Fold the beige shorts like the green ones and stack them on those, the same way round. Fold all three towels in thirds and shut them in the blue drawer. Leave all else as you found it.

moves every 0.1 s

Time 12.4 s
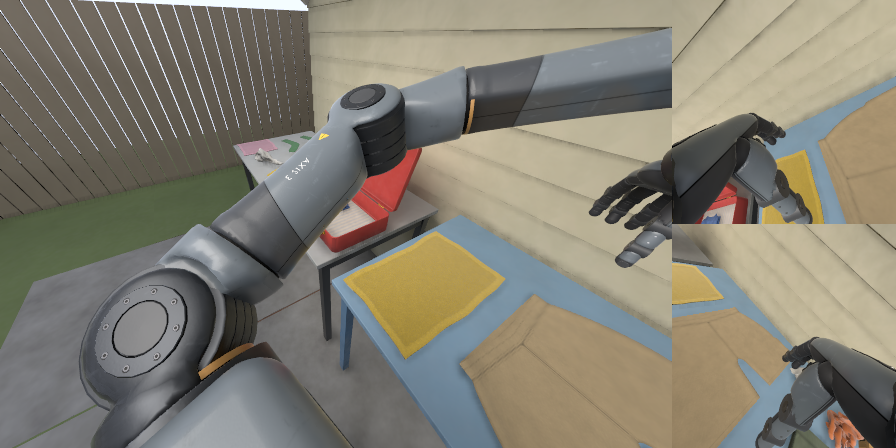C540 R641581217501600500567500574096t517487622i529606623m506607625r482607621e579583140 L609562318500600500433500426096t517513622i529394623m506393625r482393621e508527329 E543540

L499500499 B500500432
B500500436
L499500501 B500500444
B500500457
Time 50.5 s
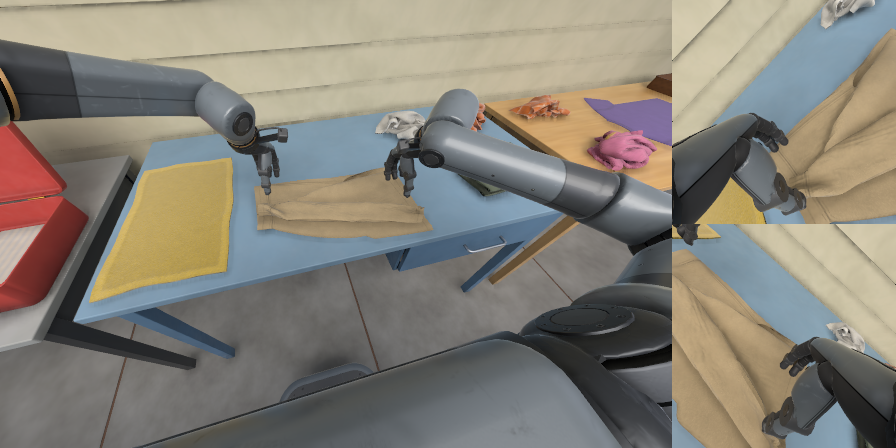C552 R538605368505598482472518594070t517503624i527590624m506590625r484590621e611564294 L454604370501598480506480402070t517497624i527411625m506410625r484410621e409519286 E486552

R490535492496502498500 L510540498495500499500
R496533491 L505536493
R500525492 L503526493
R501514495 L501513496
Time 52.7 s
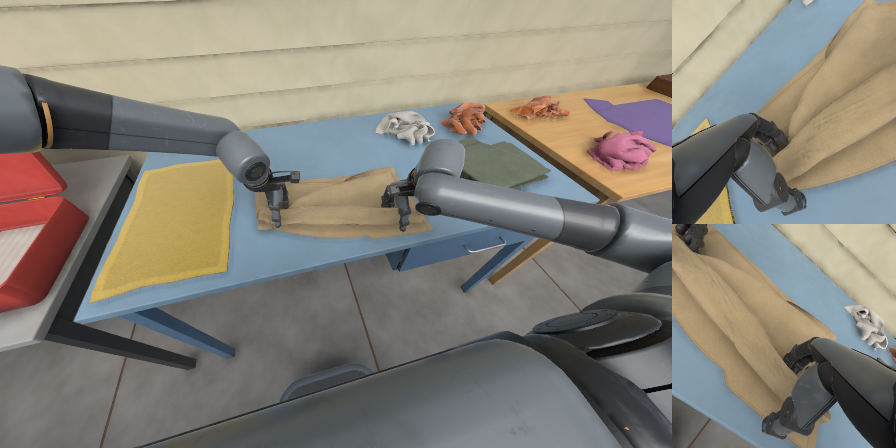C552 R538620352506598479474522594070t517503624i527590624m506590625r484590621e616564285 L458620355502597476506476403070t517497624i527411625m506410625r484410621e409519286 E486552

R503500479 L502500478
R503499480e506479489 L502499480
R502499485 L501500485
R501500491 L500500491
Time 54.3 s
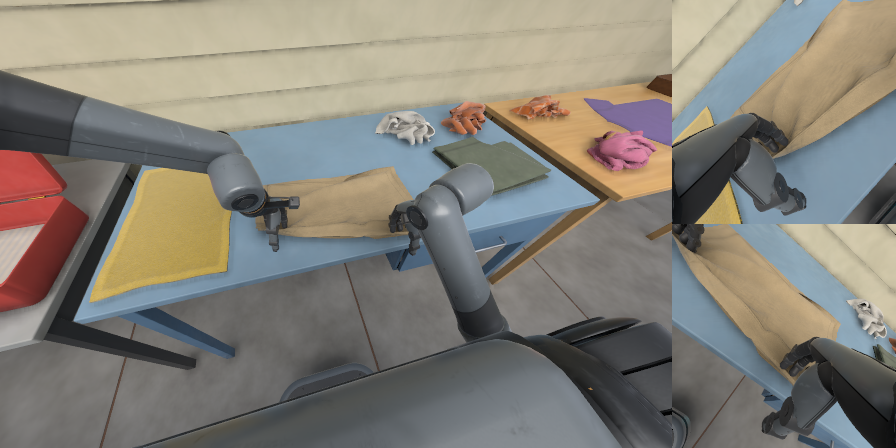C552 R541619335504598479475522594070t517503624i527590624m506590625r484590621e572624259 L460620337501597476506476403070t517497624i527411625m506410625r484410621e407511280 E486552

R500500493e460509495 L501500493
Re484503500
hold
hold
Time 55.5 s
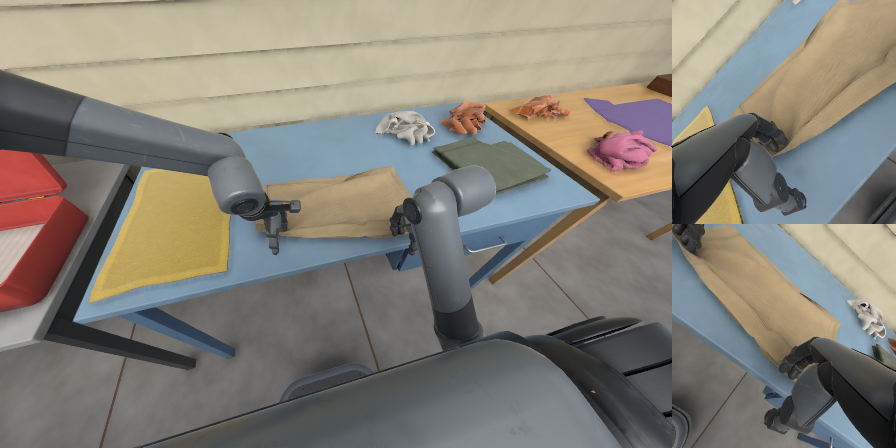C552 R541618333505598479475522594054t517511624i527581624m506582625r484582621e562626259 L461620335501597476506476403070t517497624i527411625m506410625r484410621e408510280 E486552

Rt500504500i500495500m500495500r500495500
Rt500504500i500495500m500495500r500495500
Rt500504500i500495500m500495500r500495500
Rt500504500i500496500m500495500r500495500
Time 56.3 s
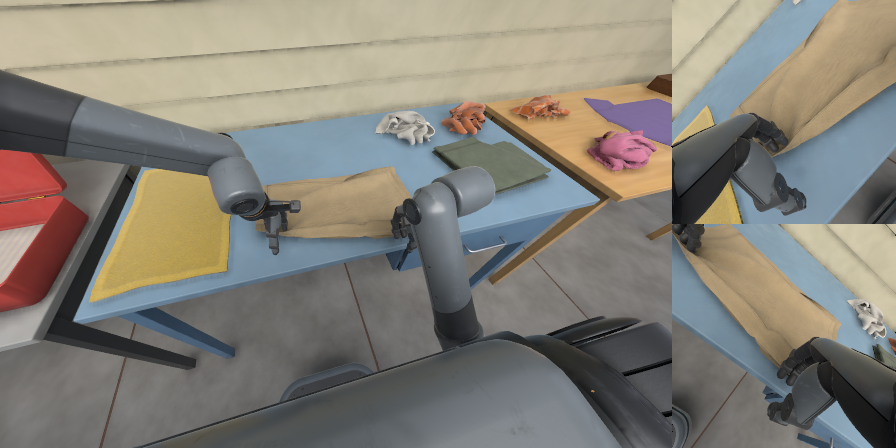C552 R541619333505598479475522594033t517520624i526570624m506570625r485570621e562626258 L461620335501597476506476403070t517497624i527411625m506410625r484410621e408510280 E486552

R500502500t500504500i500496500m500495500r500494500
R500502500t500505500i500496500m500494500r501494500
Rt500505500i500496500m500494500r501494500
R501501499t500505500i500496500m500494500r501494500
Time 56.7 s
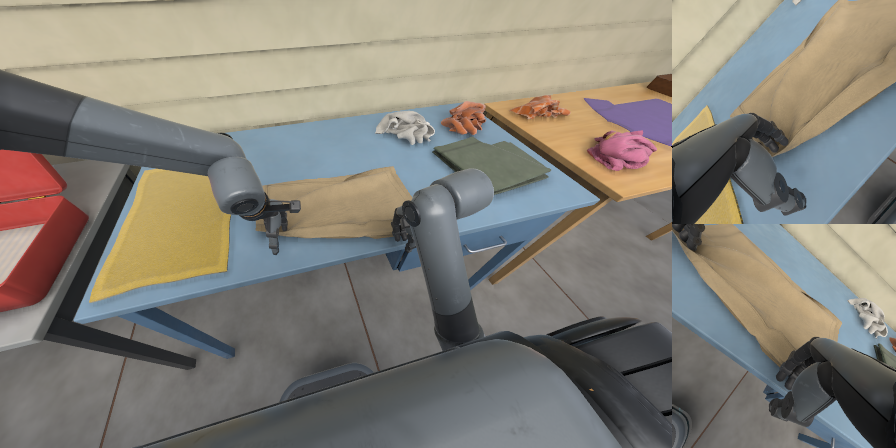C552 R541620333505598479475522594022t517525624i525565624m506563625r486563621e562626257 L461620335501597476506476403070t517497624i527411625m506410625r484410621e408510280 E486552

Rt500505500i500496500m500494500r501494500
R500501500t500505500i500496500m500494500r501494500
Rt500505500i500495500m500494500r501494500
R500502500t500505500i500495500m500494500r501494500
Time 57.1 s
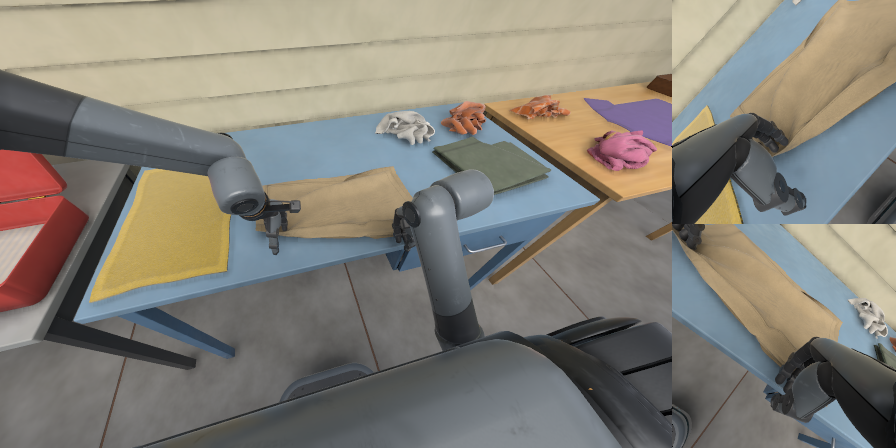C552 R541620333505598479475522594011t517531624i525560625m506556625r487556621e562627257 L461620335501597476506476403070t517497624i527411625m506410625r484410621e408510280 E486552

Rt500505500i500495500
R500501499t500505500i500495500
Rt500505500i500495500
Rt500505500i500495500
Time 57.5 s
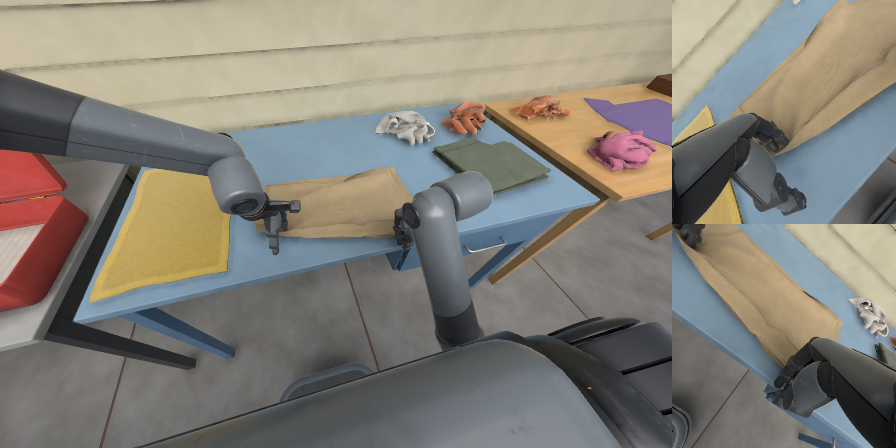C552 R541621333505598479475522594000t517537624i524554625m506552625r487552621e562627256 L461620335501597476506476403070t517497624i527411625m506410625r484410621e408510280 E486552

R500500500t500505500
Rt500504499i500498499m500498499
Rt501513495i499492497m500496498
R500499500t502520492i499488495m500494497
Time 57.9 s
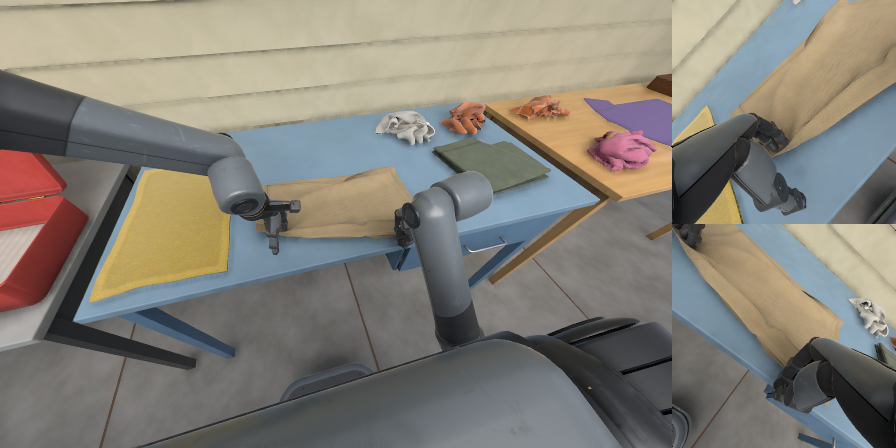C552 R541621333505598479475522594000t517542623i524552625m506550624r487552621e562627256 L461620335501597476506476403070t517497624i527411625m506410625r484410621e408510280 E486552

R500496500t502515494i499490496m500496498e500495500 Le503496502
R500491500t501506498i500495498m500499499e501490499 Le504493505
R500487500t501500499i500498499m500501500e501486499 L500501500e504491507
R500485499e500484499 Le505491508
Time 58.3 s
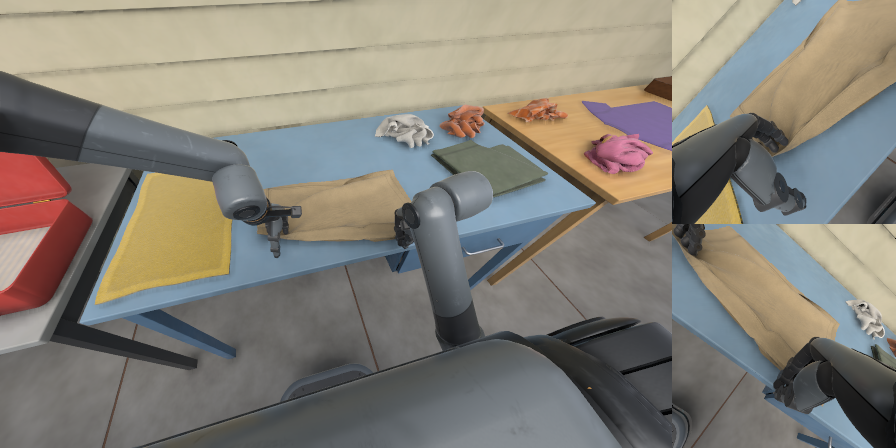C552 R541621333505598479475522594000t516541623i524552625m506551624r487552621e562627256 L461624335501597476506476403070t517497624i527411625m506410625r484410621e409512282 E486552

R500483500t500501499i500498499e500482499 Le505490509
R500482500m500499500e500481500 L500500500e505490509
R500483500e500482500 Le505491508
R500485500e500485500 L500499500e504492507
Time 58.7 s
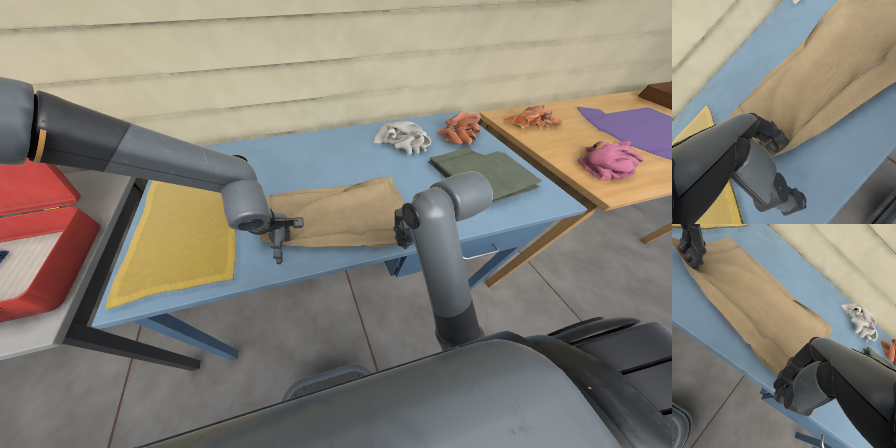C552 R541621333505598479475522594000t516540623i524552624m506550624r487552621e562627256 L461632335501597476506476403070t517497624i527411625m506410625r484410621e411516285 E486552

R500488500e500488500 Le504493505
R500492500e500492500
R500496500e500496500
hold
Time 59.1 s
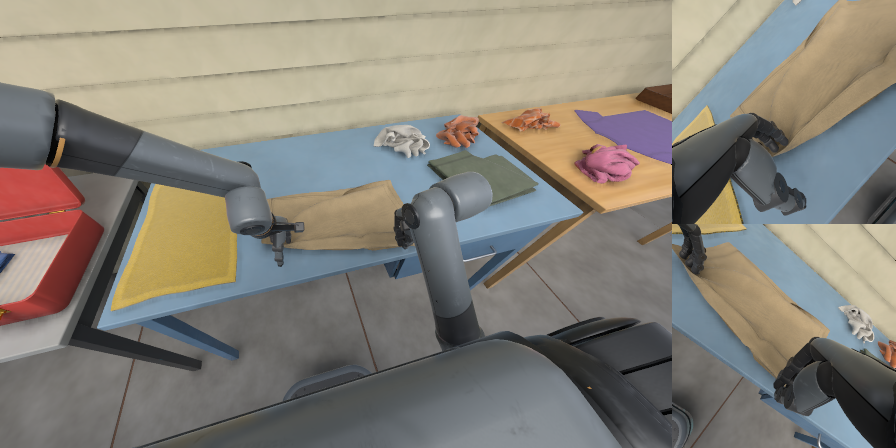C552 R541621333505598479475522594000t516540623i524552624m506550624r487552621e562626256 L461635335501597476506476403070t517497624i527411625m506410625r484410621e412517287 E486552

Rt501503500
hold
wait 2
R496500508501500500500e507499508
R491500518502500500500e512497516
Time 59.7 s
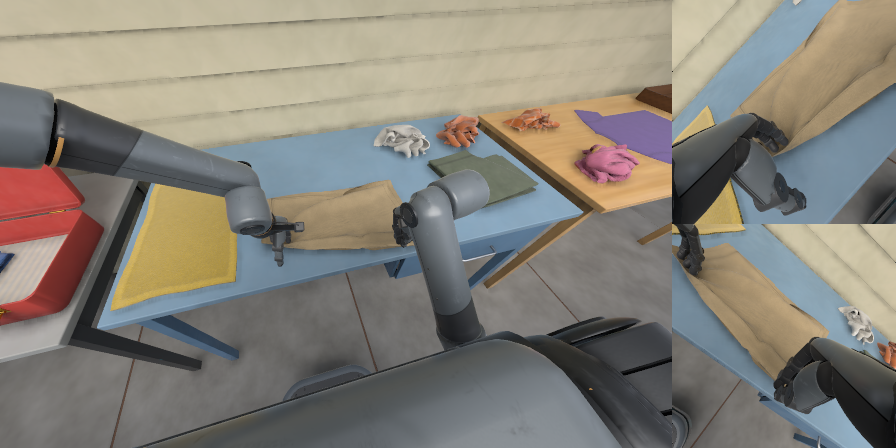C552 R540621336506598480475521594000t517541623i524552624m506550624r487551621e563626257 L461634335501597476506476403070t517497624i527411625m506410625r484410621e412517287 E486552

R486501529503500500500e506496524
R481502537503500501500
R478502539504500501500
R476502539505500501500
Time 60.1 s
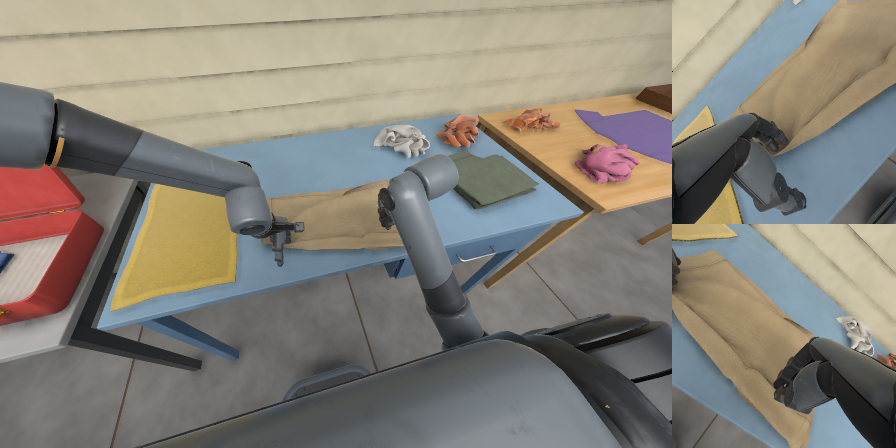C552 R531622351505599484474517595000t517541623i524552624m506550624r487551621e563625269 L461635335501597476506476403070t517497624i527411625m506410625r484410621e412517287 E486552

R475502538505500501500
R474502537504500501500
R472503535504500501500
R470503534504500502500
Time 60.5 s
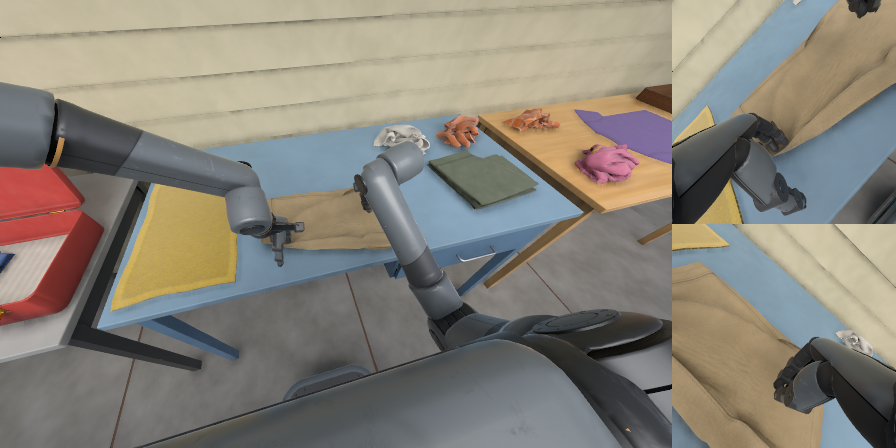C552 R519623367504599489474511596000t517541623i524552624m506550624r487551621e558622281 L461635335501597476506476403070t517497624i527411625m506410625r484410621e412517287 E486552

R469504533504500502500e494490524
R468504533504500501500e499488526
R469506532505500501500e493488523
R469509532505500501500
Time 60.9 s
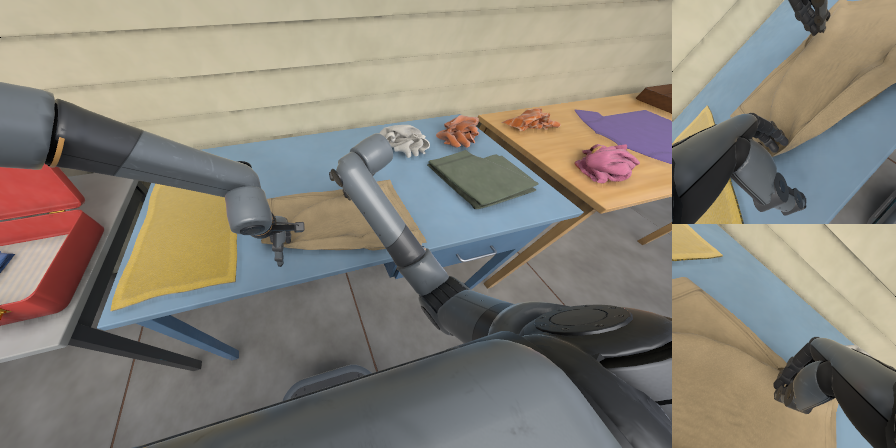C552 R506626382502600494474506596000t517541623i524552624m506550624r487551621e554617292 L461635335501597476506476403070t517497624i527411625m506410625r484410621e412517287 E486552

R471516529504500502500
R474523525504500502500
R481523518504500501500
R488519511e500498504
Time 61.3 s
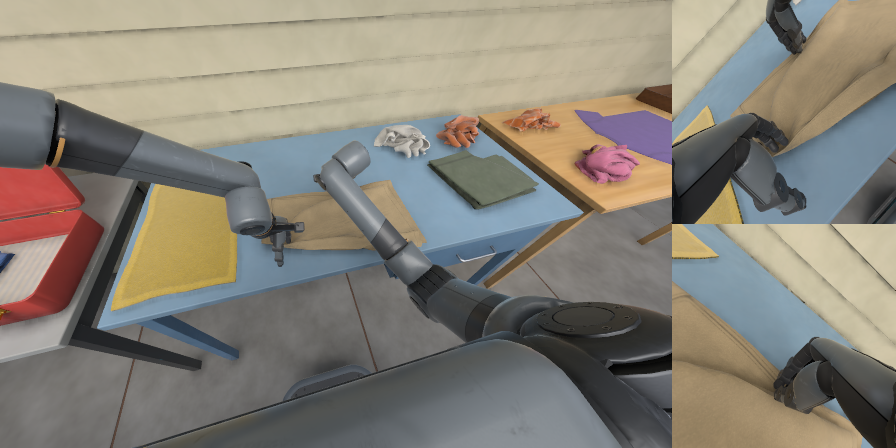C552 R496634391501600499474501597000t517541623i524552624m506550624r487551621e549614297 L461635335501597476506476403070t517497624i527411625m506410625r484410621e413517287 E486552

R494511505e504499503
Rt501512495i499492497m500494498r500496500
Rt503523490i499486494m500491496
Rt504527488i499483493m500490496
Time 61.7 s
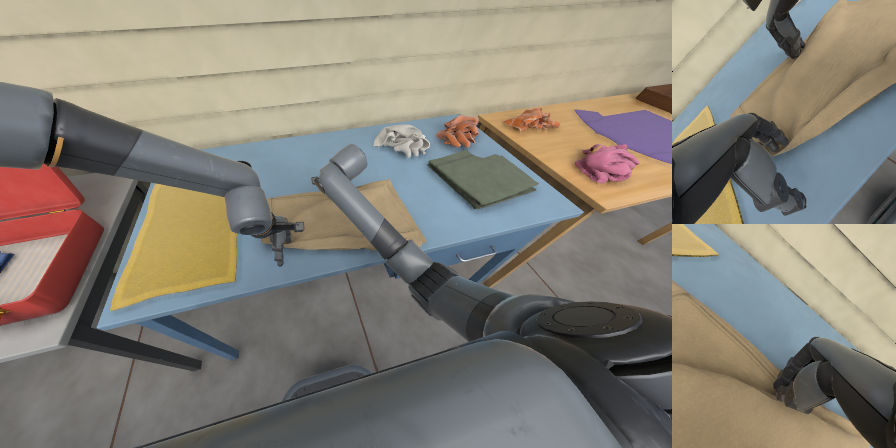C552 R495636392501600500474501597000t516543622i524551624m506549624r487548622e550613298 L461634335501597476506476403070t517497624i527411625m506410625r484410621e412516287 E486552

Rt504525488
hold
R500501500t504524488m500491495
R500503500
R500503500t504522490i499485493m500492495
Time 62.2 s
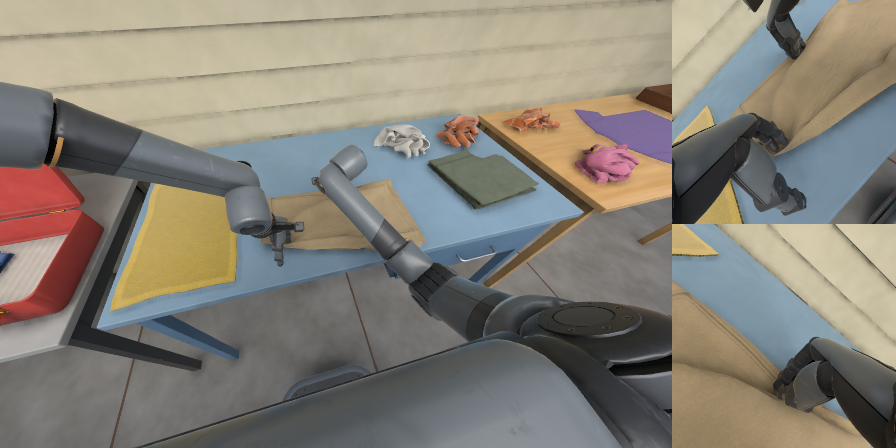C552 R495636392501600500474501597000t516544622i524551625m506549625r487548621e550613298 L461634335501597476506476403070t517497624i527411625m506410625r484410621e412517287 E486552

R500503500t505524488i499483492m500491495
R500502500
R500502499
hold
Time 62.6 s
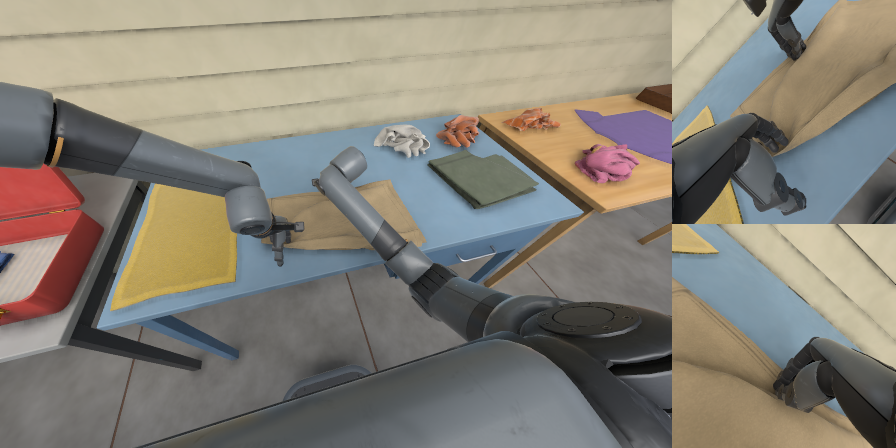C552 R495638392501600499474501597000t516544622i524551625m506548625r487548621e550614297 L461634335501597476506476403070t517497624i527411625m506410625r484410621e412517287 E486552

R500501500
hold
R500501500
R500501500
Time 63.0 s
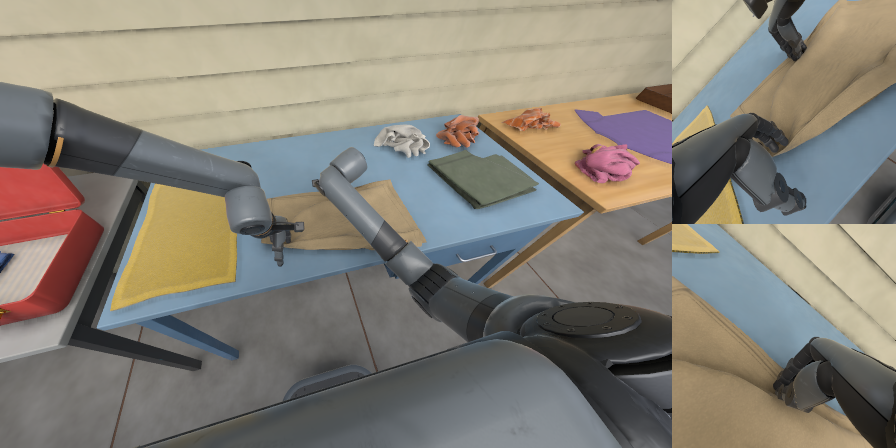C552 R495638392501600500474501597000t516544622i524551625m506548625r487548621e550614297 L461634335501597476506476403070t517497624i527411625m506410625r484410621e412517287 E486552

hold
R500501500
hold
R500501500
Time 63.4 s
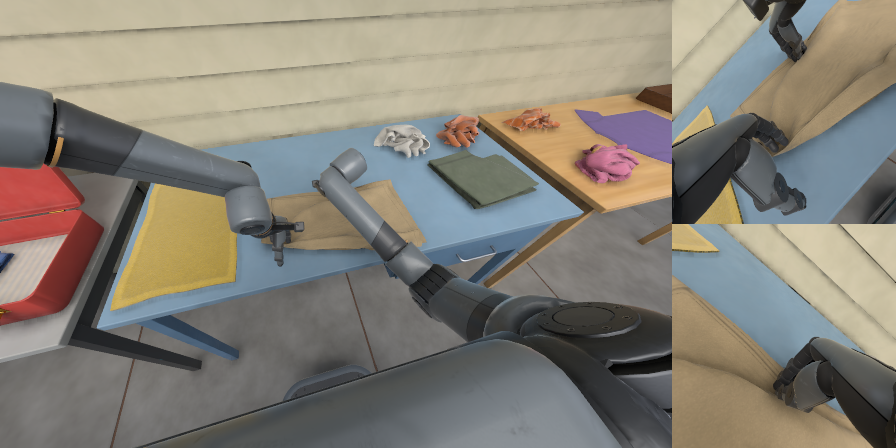C552 R495638393501600500474501597000t516544622i524551625m506548625r487548621e550614297 L461634335501597476506476403070t517497624i527411625m506410625r484410621e412517287 E486552

hold
hold
hold
R504490498t504521490i499487494m500494496r500502500
R510481495t502504497i500500498m500507501r499507500
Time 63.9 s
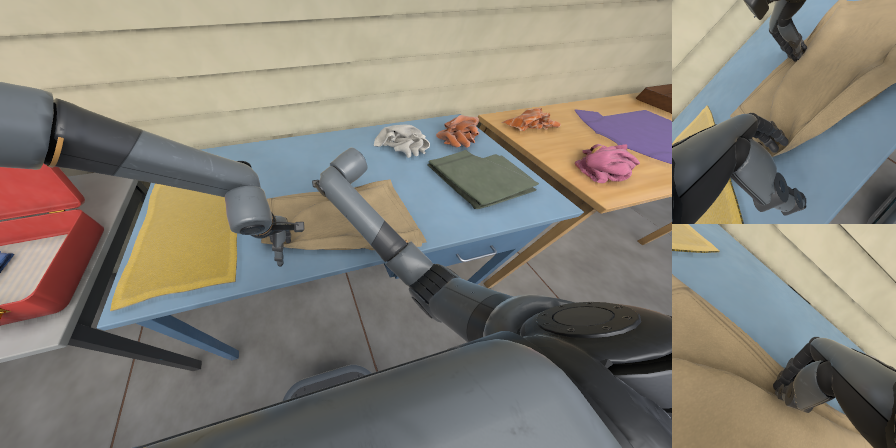C552 R496637392501600499474501597000t516544622i524551625m506548625r487548621e550614297 L461634335501597476506476403070t517497624i527411625m506410625r484410621e412517287 E486552

R522478490t501486501i501512501m500518501r499516500
R533479484t501479502i502516501m500518501r498518500
R540486480t500480502i501513501m500512499r499512500
R543493478500500500500i501511500m500508499r499509500
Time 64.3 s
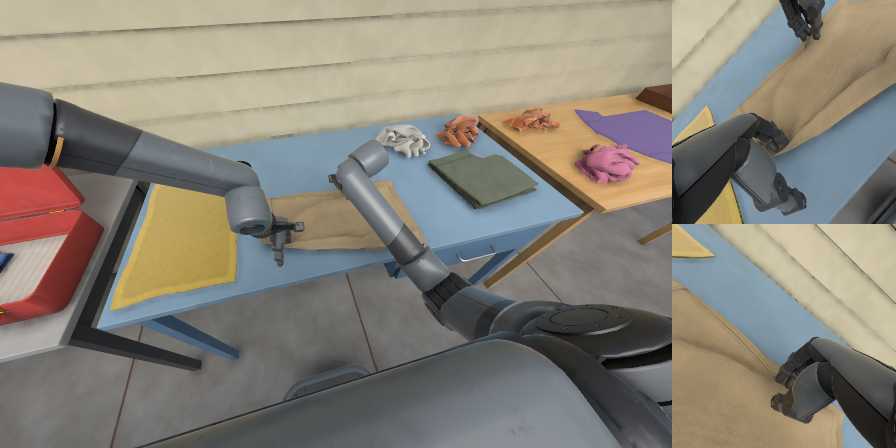C552 R508629386500600500474500597022t517527624i525565625m506566625r486565621e558616292 L461634335501597476506476403070t517497624i527411625m506410625r484410621e412517287 E486552

R544496476r499506500
R544497474
R543498473
R542499473
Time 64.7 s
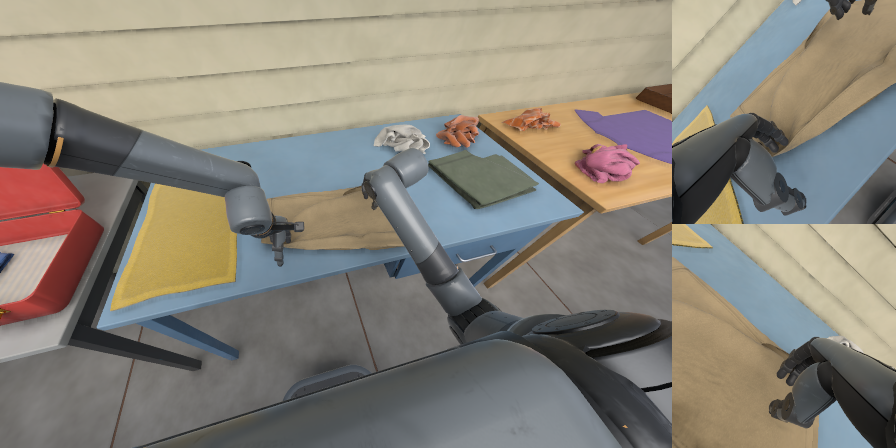C552 R527627375500600501474499597032t516523624i526571625m506571625r485571621e569620280 L461634335501597476506476403070t517497624i527411625m506410625r484410621e412517287 E486552

R541499471
R539500470
R537506469
R532513469
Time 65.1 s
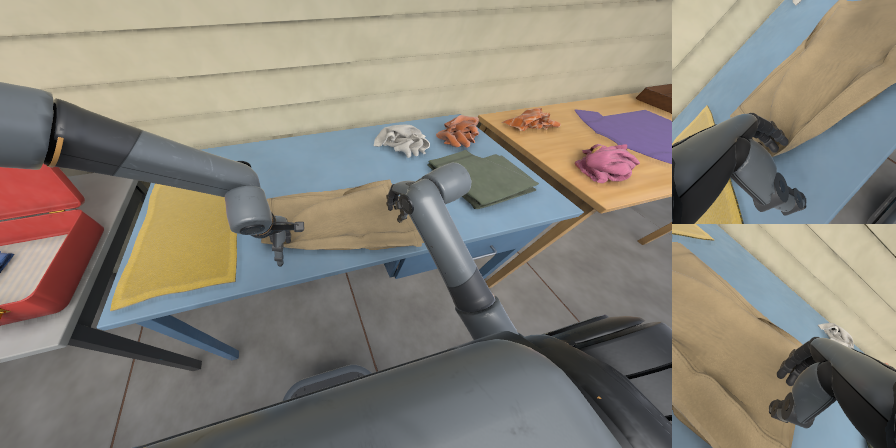C552 R544628363500600501474500597032t516522624i526571625m506571625r485571621e578621265 L461634335501597476506476403070t517497624i527411625m506410625r484410621e412517287 E486552

R524516474
R515515482
R507509492
R502504498
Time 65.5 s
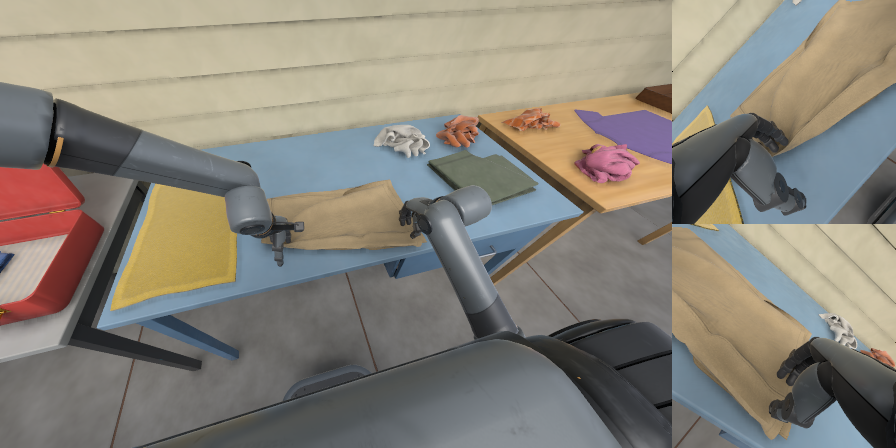C552 R552634355500600500474500597032t516522624i526571625m506571625r485571621e581621253 L461634335501597476506476403070t517497624i527411625m506410625r484410621e412517287 E486552

hold
hold
L500500501501500500500t500496500i500501500m500503500r500503500
R500501500 L500501502t500494500i500503500m500505500r501506500
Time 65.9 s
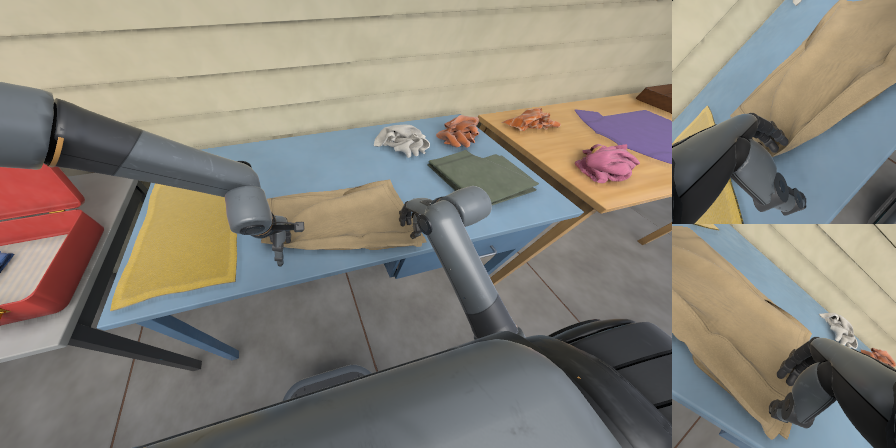C552 R552634355500600500474500597032t516522624i526571625m506571625r485571621e581621252 L461634335501597476506476403069t517496624i527411625m506410625r484411621e412517287 E486552

L500502503502500500500m500505500
R499502500 L500502503t500495500i500503500m500505500r500505500
R499502500 L500501503502500500500t500495500i500504500m500505500r500505500
L500501503m500505500r500505500
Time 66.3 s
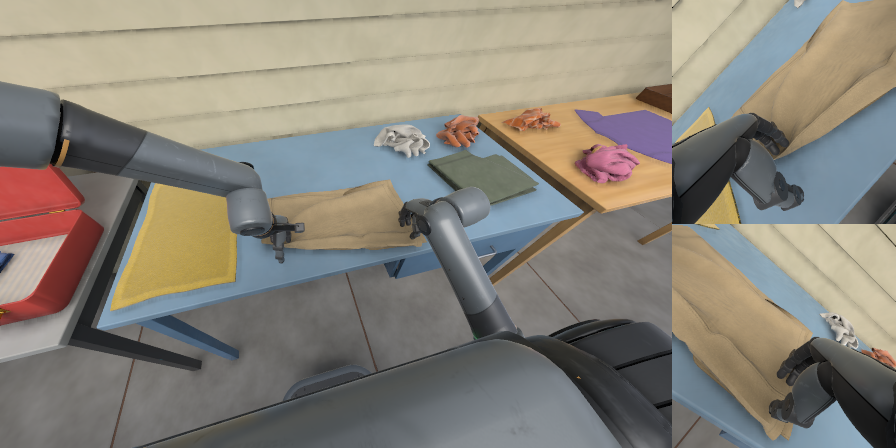C552 R551635355500600500474500597032t516522624i526571625m506571625r485571621e581621252 L461635337501598479506479402057t517490624i527415625m506417625r484417621e413517288 E486552

R500501500 L500501503502500500500t500496500i500504500m500505500r500505500
R500502501 L500502503t500496500i500504500m500505500r500505500
L500502503502500500500t500496500i500504500m500505500r500505500
R500501500 L499501504t500496500i500505500m500505500r500505500
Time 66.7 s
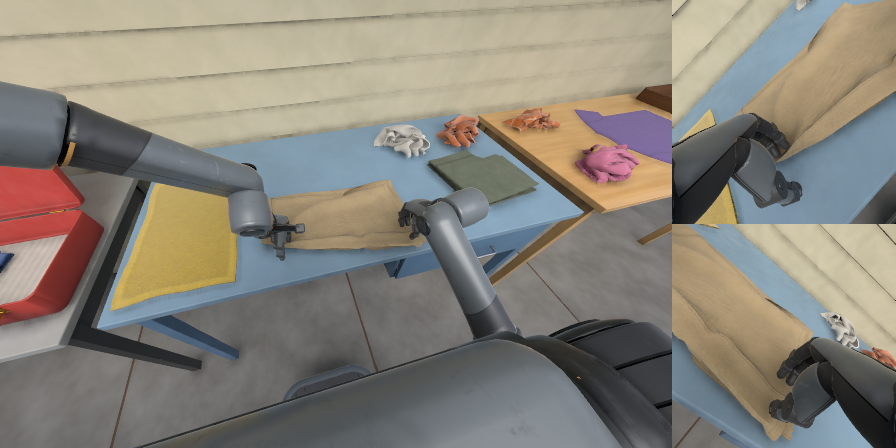C552 R551636355500600500474500597032t516522624i526571625m506571625r485571621e581621252 L461636338501598481506481402047t517485624i527419625m506423625r485424621e414517288 E486552

R499501500 L500501503501500500500t500496500i500505500m500505500r500505500
R499502500 L500501503502500500500t500496500i499506500m500505500r500505500
L500501503t500496500i499506500m500505500r500505500
R500501500 L500501503502500500500t500496500i499506500m500505500r500504500
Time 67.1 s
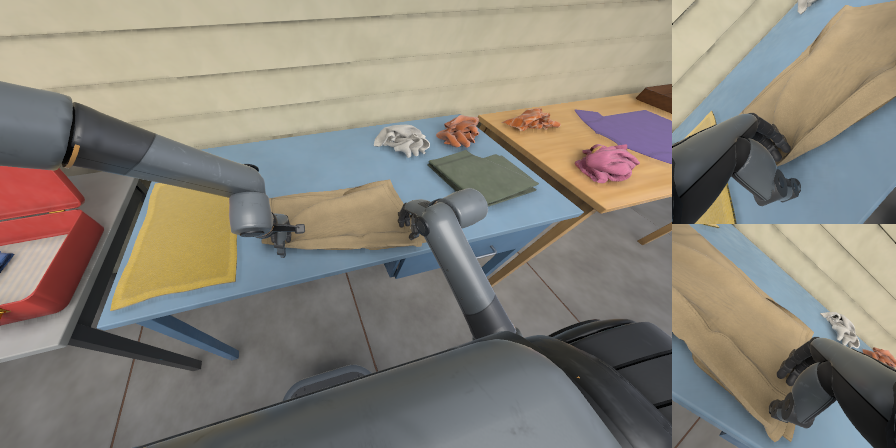C552 R551636355501600500474500597032t516522624i526571625m506571625r485571621e580621252 L460636340501599483506483402036t517480624i526426625m506429625r485430621e414518289 E486552

R500501500 L500502503t500496500i499506500m500505500r500504500
R500502500 L500502503501500500500t500496500i499507500m500505500r500504500
L500501503502500500500t500496500i499507500m500505500r500504500
R499501500 L500501503t499496500i499507500m500505500r500504500
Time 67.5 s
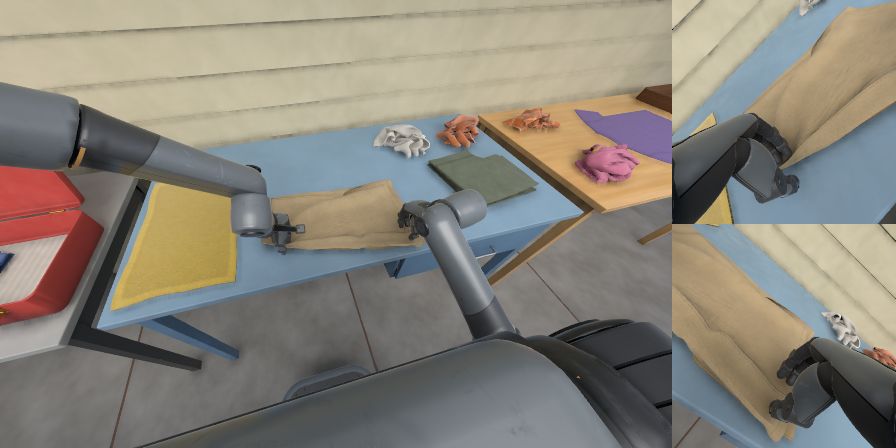C552 R551637355501600500474500597032t516522624i526571625m506571625r485571621e580621252 L460637341501599486506485401025t517476624i525434625m506435625r486435621e415518289 E486552

R499501500 L500502503502500500500t499495500i499507500m500505500r500504500
R500502500 L500502503t500495500i499507500m500505500r500504500
R500502501 L500501502501500500500t500495500i499507499m500505500r500504500
L500501503502501500500t500495500i499508499m500506500r500504500
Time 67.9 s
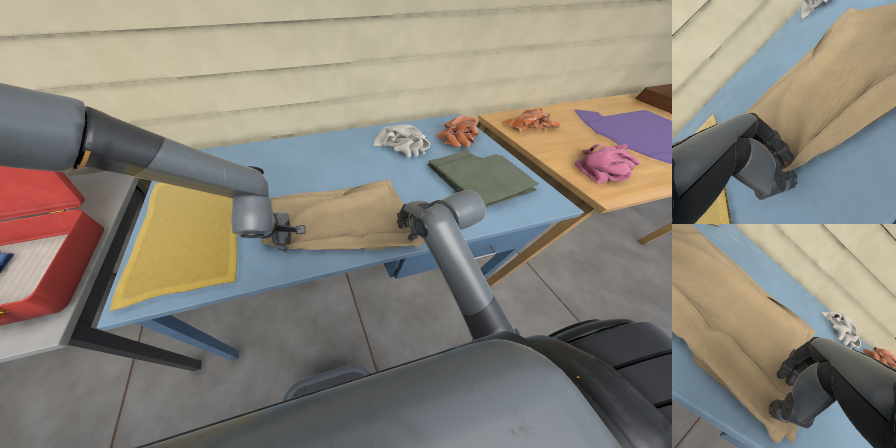C552 R551638355501600500474500597032t516522624i526571625m506571625r485571621e580621252 L460638342501599488506487401012t517470624i524443625m506441625r486439621e415519290 E486552

R500501500 L500502503t500495500i499507500m500506500r500504500
L500502503501500500500t500495500m500506500r500504500
R500501500 Lt500495500i499506499m500506500r500504500
Lt500495500m500506500r500504500
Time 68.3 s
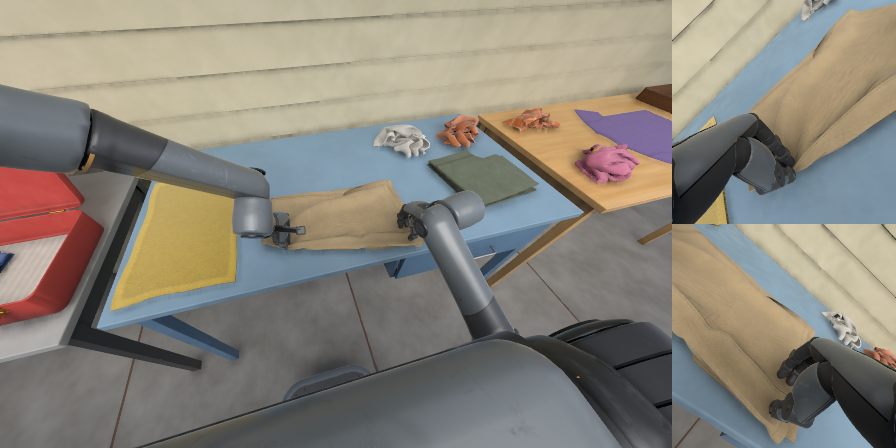C552 R551638355500600500474500597032t516522624i526571625m506571625r485571621e580621252 L460639344501599489505489401000t517465624i524450625m506449625r487444621e416520290 E486552

Lt500495500r500505500
Lt500494500r500505500
Lt500493499r500505500
Lt500492499m500501499r500504500
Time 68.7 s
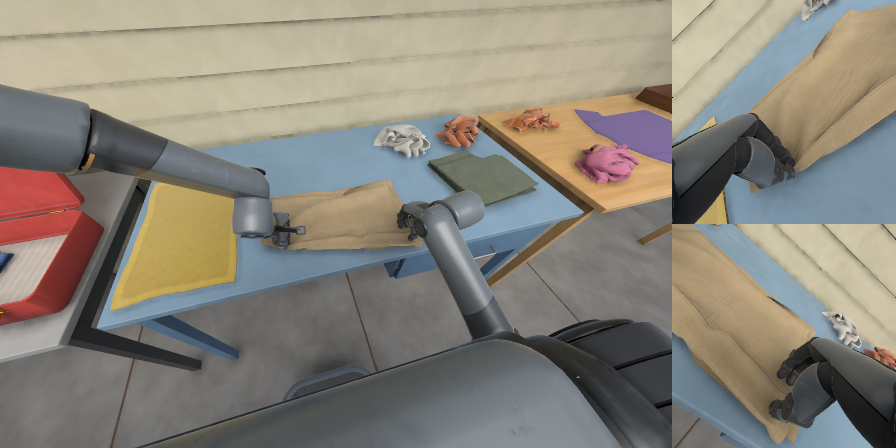C552 R551638356500600500474500597032t516522624i526571625m506571625r485571621e580621252 L460639344501599489505489401000t516462625i524450625m506452625r487450621e416520290 E486552

Lt501491498i500504499m500502499
Lt502482493i499510496m500505497
Lt504472487i499517492m500509495
Lt505469485i499518491m500510494
hold
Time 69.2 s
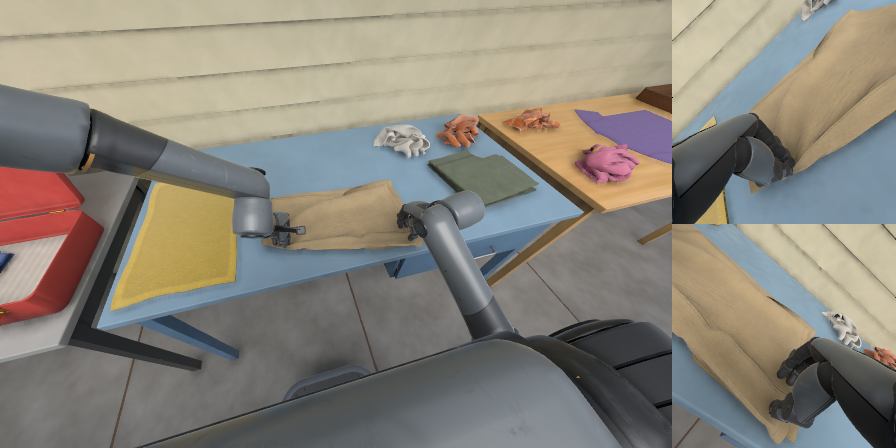C552 R551638356500600500474500597032t516522624i526571625m506571625r485571621e580621252 L460639344501599489505489401000t515457623i524451624m506452625r487452621e416520290 E486552

R500502500
R500504500
R500504499
R500504499
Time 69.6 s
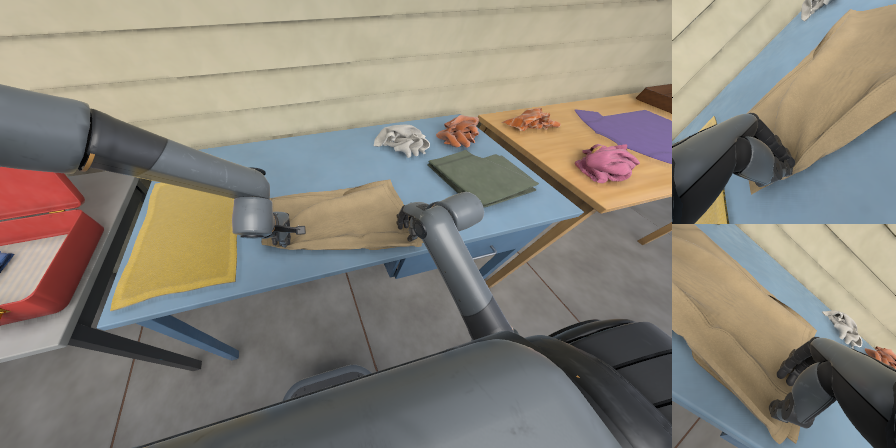C552 R551639355501600500474500597032t516523624i526571625m506571625r485571621e580621251 L460639344501599489505489401000t515457623i524451624m506452625r487452621e416520290 E486552

R500503500
R500503500t501500500i500500499
hold
Ri500500499 L500500500
Rm500501500
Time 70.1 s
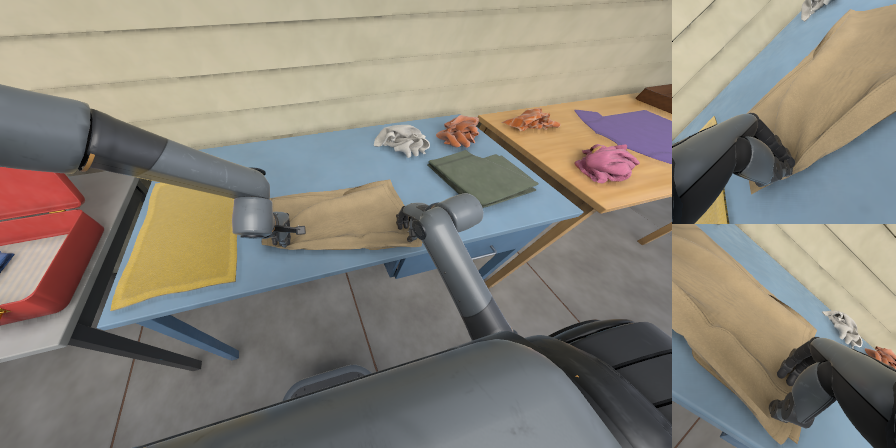C552 R551640356500600500474500597032t517523624i526571625m506571624r485571621e580621251 L460639344501599489505489401000t515457623i524451624m506452625r487452621e416520291 E486552

Ri500499500
hold
Ri500499501
Rm500501501
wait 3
Rt500505500i499494500m500495500r501494500
hold
Rt500505500i499493500m500495500
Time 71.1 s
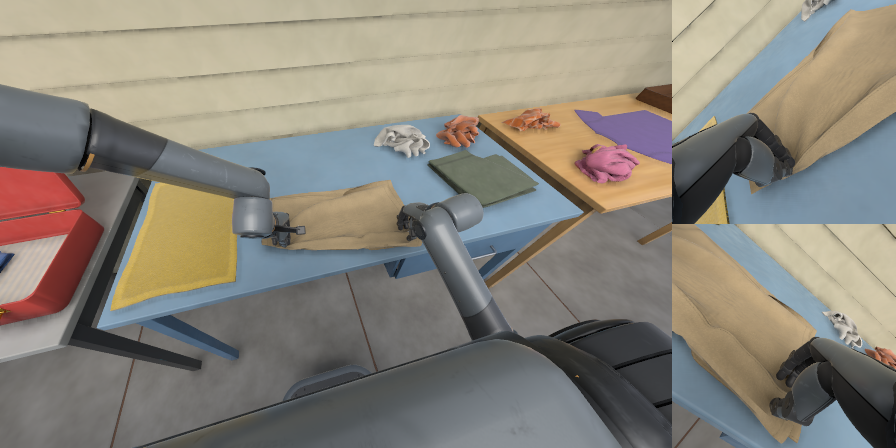C552 R551640356500600501474500597025t517526624i525568625m506567625r486566621e580621251 L460639344501599489505489401000t515457623i524451624m506452625r487452621e416520290 E486552

R500502499t500505500i499492499m500495500r501494500
Ri499492499m500495500r501494500
Rt500505500i499492499m500495500r501494500
Rt500505500m500495500r501494500
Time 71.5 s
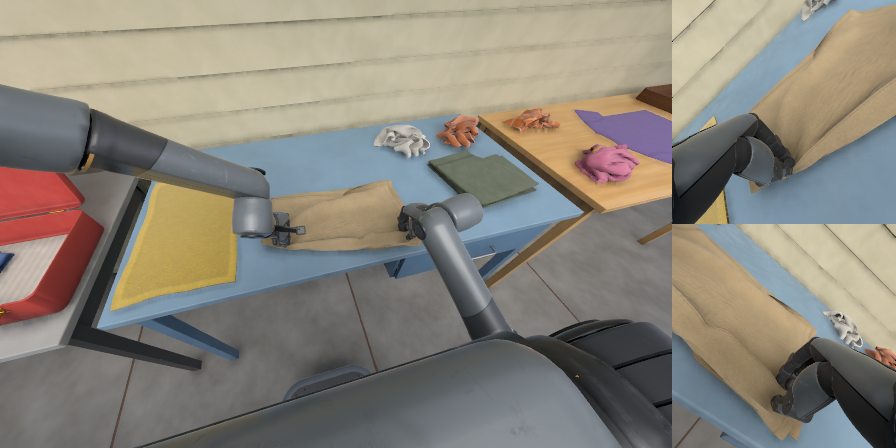C552 R551640356500600500474500597015t517530624i525560625m506562625r486560621e580621251 L460639344501599489505489401000t515457623i524451624m506452625r487452621e416520290 E486552

R500502500t500506500i499495500m500495500r501494500
Rt500506500i499495500m500495500r501494499
Rt500507500i499494500m500494500r501494499
Rt501508499i499493499m500494499r501494500
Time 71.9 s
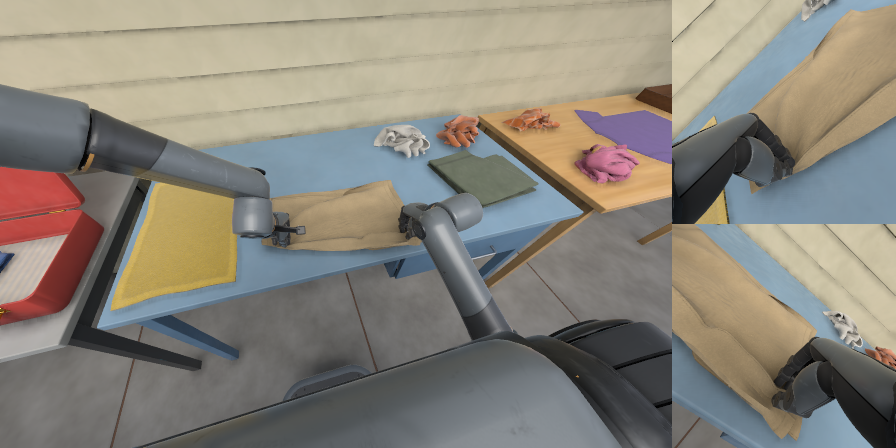C552 R551640356500600500474500597007t516533625i524556626m506557625r487552621e580622251 L460638344501599489505489401000t515457623i524451624m506452625r487452621e416520291 E486552

Rt501504499i499492499m500494499
Ri499492499m500494500r500496500
Rm500494500
Ri500497499m500494499
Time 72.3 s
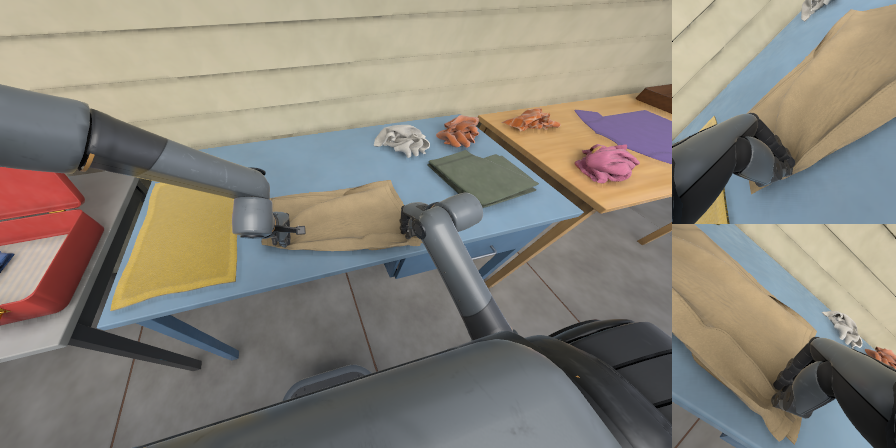C552 R551639356500600500474500597003t516532625i524551625m506552626r487548621e580621251 L460639344501599489505489401000t515457623i524451624m506452625r487452621e416520290 E486552

Rt501515496i499493498m500497498
Rt503526491i499487495m500494496
R501502499t504534486i498482492m500492495
hold
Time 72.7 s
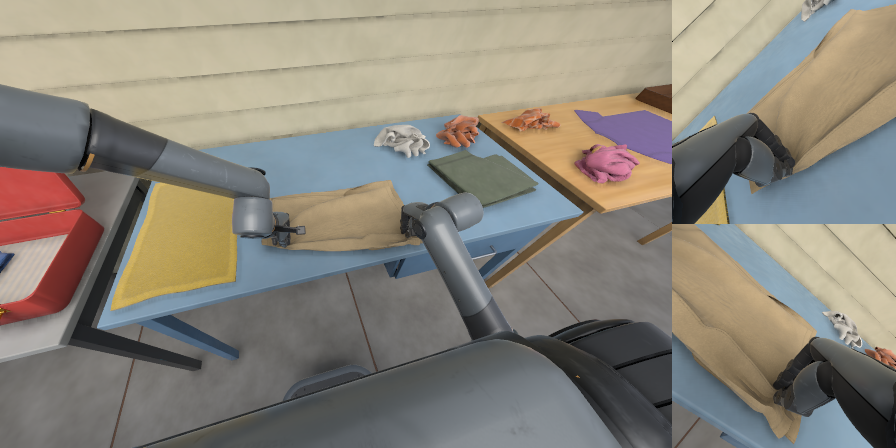C552 R551639356501600500474500597000t515537624i524551625m506551625r487548621e580621252 L460638344501599489505489401000t515457623i524451624m506452625r487452621e416520291 E486552

hold
Ri498482492
hold
hold
Rm500491496
hold
R500502500i498481492
Rt505530486
Rt505531486m500491495
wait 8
